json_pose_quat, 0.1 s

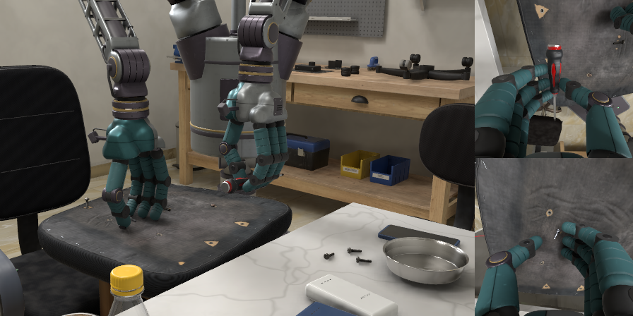R 754 -311 -7, 0 1 -100, -88 48 0, 49, tips 0 -44 231, 37 31 234, 0 34 235, -37 31 234. L 740 -33 72, 5 -4 -100, -71 -71 0, 17, tips 0 25 231, 37 -25 234, 0 -20 234, -37 -14 235. Camera 2074 -178 461, -97 8 -25, 8 100 1
{"right": {"position": [0.754, -0.311, -0.007], "rotation": [0.002, -0.509, 0.861, 0.002], "gripper": 0.049, "thumb": [0.000, -0.044, 0.231], "index": [0.037, 0.031, 0.234], "middle": [0.000, 0.034, 0.235], "ring": [-0.037, 0.031, 0.234]}, "left": {"position": [0.740, -0.033, 0.072], "rotation": [0.010, 0.924, -0.382, 0.032], "gripper": 0.017, "thumb": [0.000, 0.025, 0.231], "index": [0.037, -0.025, 0.234], "middle": [0.000, -0.020, 0.234], "ring": [-0.037, -0.014, 0.235]}}

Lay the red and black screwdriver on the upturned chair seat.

{"right": {"position": [0.753, -0.312, -0.008], "gripper": 0.044, "thumb": [0.000, -0.036, 0.231], "index": [0.037, 0.030, 0.234], "middle": [0.000, 0.034, 0.234], "ring": [-0.037, 0.030, 0.234]}, "left": {"position": [0.740, -0.033, 0.073], "rotation": [0.011, 0.924, -0.382, 0.032], "gripper": 0.003, "thumb": [0.000, 0.011, 0.226], "index": [0.037, -0.019, 0.232], "middle": [0.000, -0.011, 0.231], "ring": [-0.037, -0.007, 0.232]}}
